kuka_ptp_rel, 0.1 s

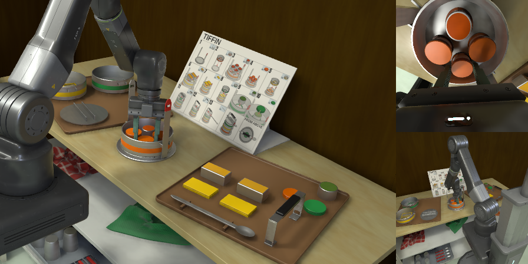R joints -16 45 101 -8 43 -24, 469 30 814, -12 -13 -98, 72 -70 0, 49. Torso joints 434. Base. Camera -431 -1011 1552, 65 60 -46, 71 -69 10

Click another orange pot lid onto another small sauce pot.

GRIP(59.2)
